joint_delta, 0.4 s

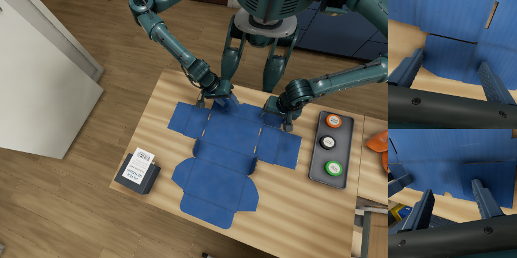R joints 92 40 -102 102 110 -51 -126, 454 -46 899, -1 55 -83, -1 -83 -55, 56. L joints 98 37 -107 101 95 -74 -118, 458 135 875, 0 -6 -100, -1 -100 6, 81. Torso joints 347. Base. Camera 795 -3 1583, -27 -20 -94, -32 94 -11

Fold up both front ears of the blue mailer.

R495487489491484500509501 L494500503495505509492499
